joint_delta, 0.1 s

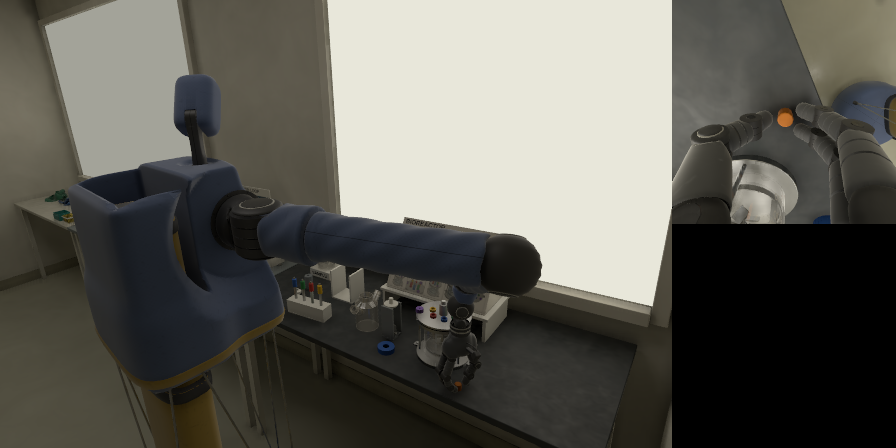R joints 92 72 -123 115 -61 -13 -27, 545 -511 28, 0 -1 -100, -92 39 0, 29, tips 0 -27 177, 15 25 178, -15 25 178. Torso joints 809. Base. Camera -448 -1109 954, 63 71 -33, 73 -68 -6

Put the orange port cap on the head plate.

R496499500498505498499501t500499500i500501500m500500500 B500500500
